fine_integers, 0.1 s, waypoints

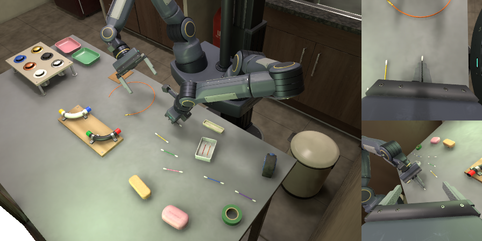R 431 -26 165, 7 86 -50, 85 -31 -43, 110. L 396 102 16, 2 -44 -90, -100 -5 0, 1. Camera 874 746 901, -41 -52 -75, -73 68 -7
43069,-2569,16470,-19134,-10158,-6787,11000,39556,10242,1575,20173,-19246,4652,117

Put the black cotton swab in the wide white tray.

43057,-2880,16405,-19127,-10169,-6797,11000,39618,10267,3208,20235,-19199,4678,17
